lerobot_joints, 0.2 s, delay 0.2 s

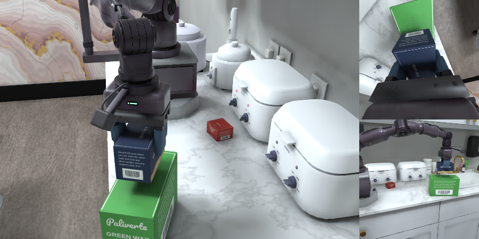R joints 36 69 63 55 123 -82 -146, 542 -107 202, 0 0 -100, -37 -93 0, 58. Camera 1072 -139 535, -86 16 -48, 18 98 0
{"j1.pos": 35.8, "j2.pos": 68.7, "j3.pos": 62.9, "j4.pos": 55.4, "j5.pos": 122.8, "j6.pos": -81.6, "j7.pos": -146.5, "grip.pos": 62}

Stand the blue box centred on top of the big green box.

{"j1.pos": 35.5, "j2.pos": 70.0, "j3.pos": 62.3, "j4.pos": 55.2, "j5.pos": 122.2, "j6.pos": -80.5, "j7.pos": -146.3, "grip.pos": 56}
